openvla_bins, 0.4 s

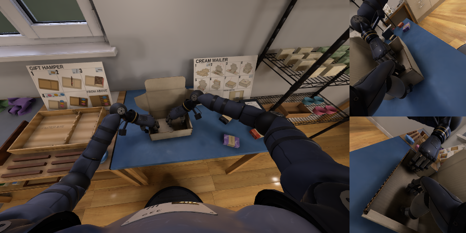R 9 48 716, -1 62 78, -99 11 -10, 47, tips 13 17 124, 21 79 125, 4 81 126, -12 79 122, -28 81 110. L -134 89 671, 6 61 79, -99 16 -5, 13, tips 15 -35 123, 21 -63 125, 4 -63 124, -12 -65 121, -28 -62 110. Base. Head -5 52. Camera 611, 0 -62 -79

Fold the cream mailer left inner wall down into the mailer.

128 128 128 128 128 128 119 130 126 128 128 128 128 128 127 128 128 128 128 128 128 128 128 128 128 128 128 128 0 129 123 126 128 131 127 128 130 127 128 131 128 128 129 128 128 128 128 128 128
